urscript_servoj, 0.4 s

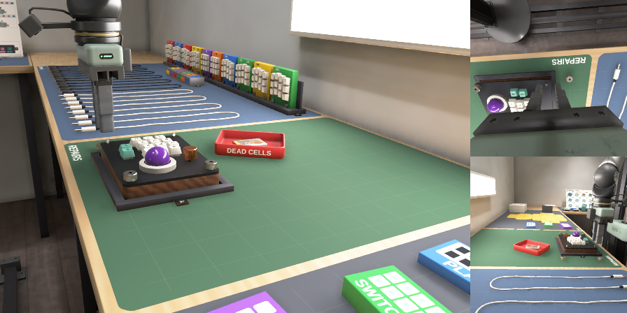R joints 52 27 4 117 -4 36 42, 337 -338 63, -1 -1 -100, 100 4 -1, 25. Torso joints 483. Base. Camera -315 -247 235, 84 -42 -34, -43 -90 3
servoj([0.8997, 0.4730, 0.0644, 2.0354, -0.0631, 0.6338, 0.7399])
rq_move(197)
set_torso([0.483])
set_base([0.000, 0.000, 0.0000])

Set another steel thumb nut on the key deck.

servoj([0.9976, 0.5878, 0.2878, 1.9186, -0.2571, 0.6702, 0.1217])
